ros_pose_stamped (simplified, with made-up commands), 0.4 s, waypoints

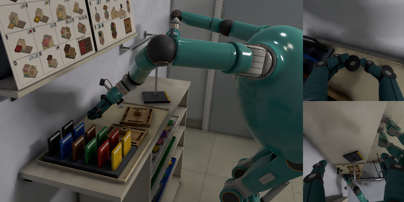R 620 -221 175, -14 55 -82, -97 -23 1, 126, tips 0 -75 146, 12 74 147, -12 74 147. L 621 434 67, 59 48 -65, 53 -84 -14, 29, tips 0 23 145, 12 -18 145, -12 -27 147. Base. Camera -140 1273 611, 46 -79 -40, -86 -51 3
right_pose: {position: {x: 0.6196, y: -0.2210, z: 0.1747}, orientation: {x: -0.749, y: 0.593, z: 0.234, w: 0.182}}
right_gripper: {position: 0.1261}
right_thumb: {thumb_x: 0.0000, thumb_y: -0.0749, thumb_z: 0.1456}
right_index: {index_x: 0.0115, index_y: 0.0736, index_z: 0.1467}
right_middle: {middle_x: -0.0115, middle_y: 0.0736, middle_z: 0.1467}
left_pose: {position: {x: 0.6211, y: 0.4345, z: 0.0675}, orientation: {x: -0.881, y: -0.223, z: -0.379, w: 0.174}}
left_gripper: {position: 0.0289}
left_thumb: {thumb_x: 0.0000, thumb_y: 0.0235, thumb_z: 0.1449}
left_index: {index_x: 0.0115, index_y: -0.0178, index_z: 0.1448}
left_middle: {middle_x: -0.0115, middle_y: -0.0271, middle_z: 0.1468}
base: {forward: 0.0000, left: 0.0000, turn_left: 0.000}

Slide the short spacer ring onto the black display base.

right_pose: {position: {x: 0.6195, y: -0.2212, z: 0.1731}, orientation: {x: -0.749, y: 0.593, z: 0.234, w: 0.181}}
left_pose: {position: {x: 0.6195, y: 0.3287, z: 0.1125}, orientation: {x: -0.903, y: -0.168, z: -0.367, w: 0.145}}
left_gripper: {position: 0.0167}
left_thumb: {thumb_x: 0.0000, thumb_y: 0.0215, thumb_z: 0.1448}
left_index: {index_x: 0.0115, index_y: -0.0214, index_z: 0.1458}
left_middle: {middle_x: -0.0115, middle_y: -0.0216, middle_z: 0.1458}
base: {forward: -0.0001, left: 0.0001, turn_left: 0.000}
